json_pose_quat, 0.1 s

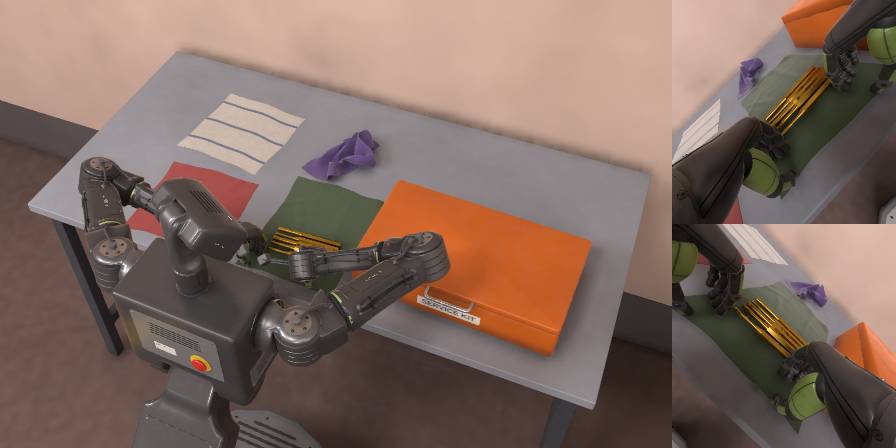R 373 -66 16, 5 2 -100, 97 23 5, 28, tips 14 26 124, 21 69 125, 4 69 126, -13 69 122, -28 71 109. L 372 104 16, 2 -6 -100, -97 25 -4, 28, tips 15 -25 124, 21 -68 125, 4 -68 125, -12 -69 122, -28 -71 109. Base. Camera -692 -670 1562, 60 30 -74, 42 -91 -2
{"right": {"position": [0.373, -0.066, 0.016], "rotation": [0.013, 0.621, 0.784, 0.021], "gripper": 0.028, "thumb": [0.014, 0.026, 0.124], "index": [0.021, 0.069, 0.125], "middle": [0.004, 0.069, 0.126], "ring": [-0.013, 0.069, 0.122], "little": [-0.028, 0.071, 0.109]}, "left": {"position": [0.372, 0.104, 0.016], "rotation": [0.008, 0.611, -0.791, 0.030], "gripper": 0.028, "thumb": [0.015, -0.025, 0.124], "index": [0.021, -0.068, 0.125], "middle": [0.004, -0.068, 0.125], "ring": [-0.012, -0.069, 0.122], "little": [-0.028, -0.071, 0.109]}, "base": [0.000, 0.000, 0.000]}

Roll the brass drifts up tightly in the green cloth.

{"right": {"position": [0.373, -0.067, 0.013], "rotation": [0.013, 0.621, 0.784, 0.020], "gripper": 0.029, "thumb": [0.015, 0.025, 0.124], "middle": [0.004, 0.068, 0.125], "little": [-0.027, 0.071, 0.109]}, "left": {"position": [0.372, 0.104, 0.013], "rotation": [0.007, 0.611, -0.791, 0.030], "thumb": [0.015, -0.026, 0.124], "index": [0.021, -0.069, 0.126], "little": [-0.028, -0.070, 0.109]}}
